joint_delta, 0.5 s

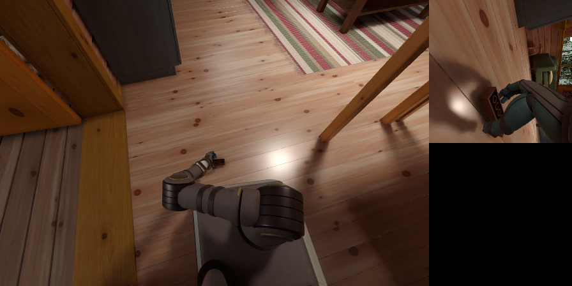R joints -71 103 -34 84 -47 13 114, 426 89 21, -2 -50 -86, 100 -5 0, 50, tips 13 8 105, 20 71 106, 6 70 105. Torso joints 14. Base. Head -8 60. Camera 6 150 969, 49 -7 -87, -14 -99 0

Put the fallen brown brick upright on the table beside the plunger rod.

R500504500495502500501492t500503500i500496500m500495500
